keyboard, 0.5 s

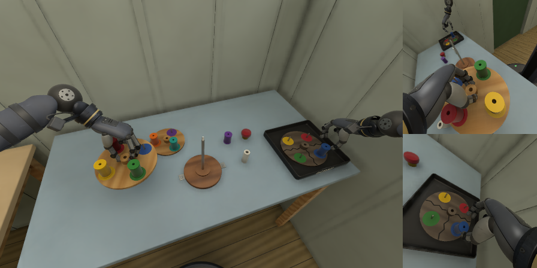R 496 536 447, -2 100 0, -12 0 99, 44, tips 15 17 125, 23 76 126, 6 76 125, -10 40 66, -21 39 59. L -237 464 320, 4 95 -30, -99 0 -14, 22, tips 15 -27 124, 24 -63 125, 7 -65 125, -10 -41 58, -21 -40 52. Base. Head 0 48. Camera 631, 0 74 67, 100 0 0

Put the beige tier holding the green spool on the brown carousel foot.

R> d2 f4 s1 l1 L> d76 r70 w14 x15 ring -1 -1 -1 little -1 -2 -2
